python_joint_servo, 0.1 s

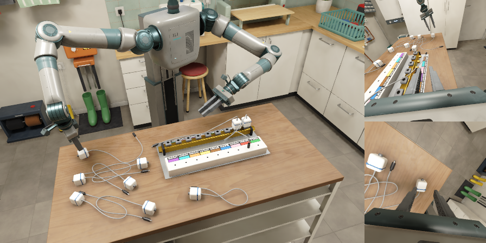R joints 29 114 -74 98 113 -64 -108, 171 -730 97, -27 14 -95, -96 3 28, 57. L joints 64 29 -88 114 -85 32 -37, 432 -141 127, -20 -87 -46, -97 24 -3, 26. Torso joints 772. Base. Camera 1254 -900 949, -63 47 -62, 63 77 -5
right.servo_j([0.503, 1.987, -1.291, 1.714, 1.968, -1.123, -1.894])
right.gripper.move(0.057)
left.servo_j([1.111, 0.507, -1.539, 1.998, -1.481, 0.552, -0.648])
left.gripper.move(0.026)
torso.move(0.772)
base.move(0.000, 0.000, 0.000)

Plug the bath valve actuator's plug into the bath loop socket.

right.servo_j([0.351, 1.993, -1.178, 1.994, 1.523, -1.068, -1.388])
left.servo_j([1.174, 0.310, -1.616, 1.929, -1.694, 0.600, -0.396])
